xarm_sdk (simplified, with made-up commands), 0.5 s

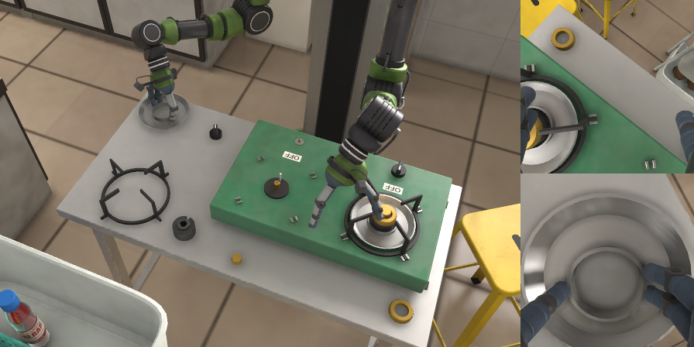R 479 -288 22, 10 -2 -99, -22 -97 0, 68, tips 0 -44 146, 12 41 147, -12 41 147. L 568 409 205, 27 32 -91, 77 -64 0, 126, tips 0 75 145, 12 -74 147, -12 -74 147. Base. Camera 1209 673 1211, -48 -38 -79, -63 77 1
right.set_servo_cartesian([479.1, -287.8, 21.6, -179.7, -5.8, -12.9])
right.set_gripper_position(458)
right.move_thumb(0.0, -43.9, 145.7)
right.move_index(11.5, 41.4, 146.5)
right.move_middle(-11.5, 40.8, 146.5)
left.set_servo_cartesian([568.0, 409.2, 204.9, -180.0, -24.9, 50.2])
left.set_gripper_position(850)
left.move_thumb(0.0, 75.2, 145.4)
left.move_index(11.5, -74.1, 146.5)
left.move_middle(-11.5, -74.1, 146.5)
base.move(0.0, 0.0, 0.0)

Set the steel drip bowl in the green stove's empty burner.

right.set_servo_cartesian([480.7, -277.3, 45.1, -179.8, -5.7, -12.4])
right.set_gripper_position(350)
right.move_thumb(0.0, -29.0, 144.2)
right.move_index(11.5, 29.3, 145.6)
right.move_middle(-11.5, 28.6, 145.6)
left.set_servo_cartesian([568.0, 409.1, 205.0, -180.0, -24.9, 50.2])
base.move(0.1, 0.0, 0.0)
